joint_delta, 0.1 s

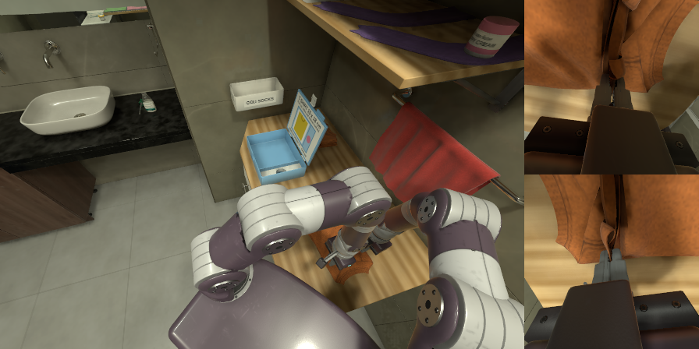R joints -11 45 34 81 0 20 -138, 450 -112 889, -1 0 -100, 51 86 -1, 4. L joints -39 40 39 89 -2 12 6, 339 -35 887, 1 0 -100, -58 -82 -1, 8. Torso joints 827. Base. Head 35 52. Camera 5 42 1696, 50 35 -79, 57 -82 0

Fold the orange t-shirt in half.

R510499510509500482480498 L484511503493509492506499 B500500500
